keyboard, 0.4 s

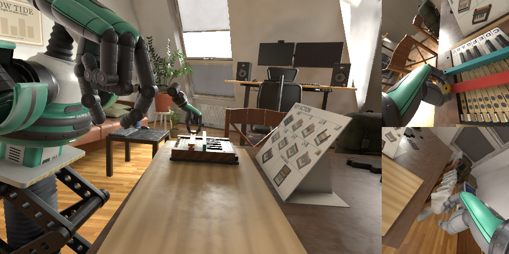R -87 49 290, 1 100 0, 99 -1 -14, 22, tips 15 28 124, 24 65 125, 6 65 125, -10 40 66, -22 39 59. L 27 262 1199, -1 100 0, -96 -1 -26, 20, tips 16 -29 125, 24 -64 126, 7 -65 126, -10 -40 66, -22 -39 59. Base. Camera 352, 1 20 98, 100 -5 0

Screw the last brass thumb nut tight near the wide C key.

L> w1 e42 x16 thumb 0 -5 -1 index 0 3 -1 middle 0 2 -1 ring 0 0 -4 little 0 0 -3
